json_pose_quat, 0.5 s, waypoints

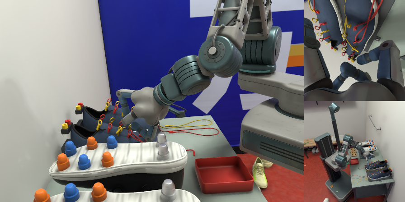R 412 369 141, 76 24 -60, -28 96 3, 84, tips 0 -126 136, 21 0 125, 0 -23 99, -20 0 124. Base. Camera -122 708 433, 72 -60 -34, -66 -75 -7
{"arm": {"position": [0.412, 0.369, 0.141], "rotation": [0.438, -0.122, 0.887, 0.077], "gripper": 0.084, "thumb": [0.000, -0.126, 0.136], "index": [0.021, 0.000, 0.125], "middle": [0.000, -0.023, 0.099], "ring": [-0.020, 0.000, 0.124]}, "base": [0.000, 0.000, 0.000]}

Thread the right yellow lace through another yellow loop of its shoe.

{"arm": {"position": [0.430, 0.377, 0.119], "rotation": [0.447, -0.161, 0.876, 0.083], "gripper": 0.085, "thumb": [0.000, -0.126, 0.135], "ring": [-0.021, 0.000, 0.124]}}
